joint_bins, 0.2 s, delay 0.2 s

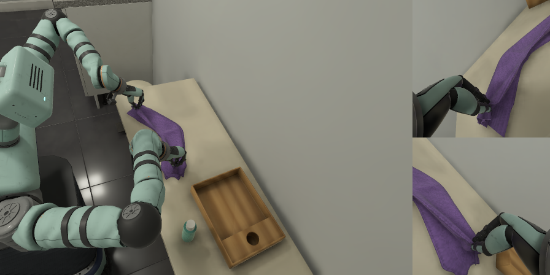R joints 129 62 -101 120 -141 81 -107, 575 -101 863, 8 0 -100, 100 -2 8, 0, tips 13 29 105, 18 39 104, 5 41 106. L joints 119 86 -92 137 83 -84 114, 519 205 864, 8 0 -100, -99 -6 -8, 0, tips 13 -30 106, 18 -40 105, 7 -41 106. Torso joints 94. Base. Camera 352 -587 1690, 35 52 -78, 91 -40 14

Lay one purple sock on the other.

126 126 127 130 124 129 132 0 128 128 128 128 128 128 128 128 128 125 126 128 130 124 127 133 0 128 128 128 128 128 128 128 128 128 128 128 128 128
